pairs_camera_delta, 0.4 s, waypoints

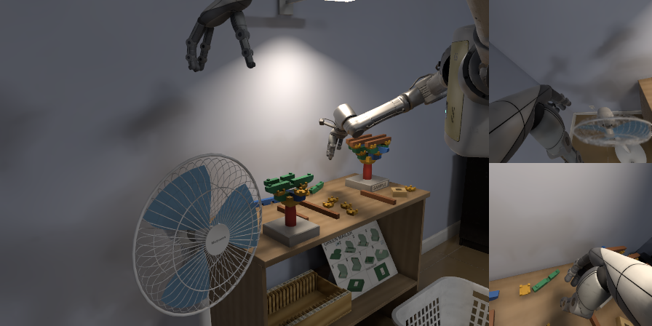R 384 -35 1694, -14 93 33, 22 -29 93, 29, tips 15 28 134, 25 73 135, 7 73 135, -11 43 72. L -42 -211 799, 5 97 25, 94 4 -35, 104, tips 9 10 133, 25 -112 135, 6 -113 135, -11 -113 131. Base. Camera 629, -5 -97 -26

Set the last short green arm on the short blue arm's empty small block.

R: position x=-25 y=-33 z=+32 rotation rx=-2.0 ry=-16.2 rz=-7.3 thumb thumb_x=+0 thumb_y=+0 thumb_z=+0 index index_x=+0 index_y=-1 index_z=+0 ring ring_x=+0 ring_y=-1 ring_z=+0 | L: position x=+0 y=+0 z=+0 rotation rx=+0.0 ry=+0.0 rz=+0.1 | base forward=+0 left=+0 turn_left=+0.0
